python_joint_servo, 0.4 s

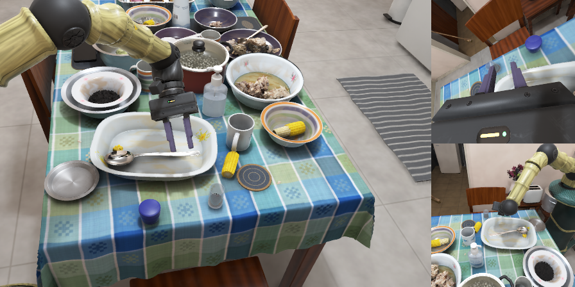R joints -20 63 16 72 -59 85 -17, 612 123 897, 7 -77 -63, -96 13 -26, 32. Torso joints 670. Camera 488 -512 1549, 22 68 -70, 97 -23 8
arm.servo_j([-0.354, 1.105, 0.285, 1.253, -1.025, 1.481, -0.296])
arm.gripper.move(0.032)
torso.move(0.670)

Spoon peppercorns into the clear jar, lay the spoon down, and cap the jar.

arm.servo_j([-0.340, 1.187, 0.331, 1.044, -0.861, 1.645, -0.188])
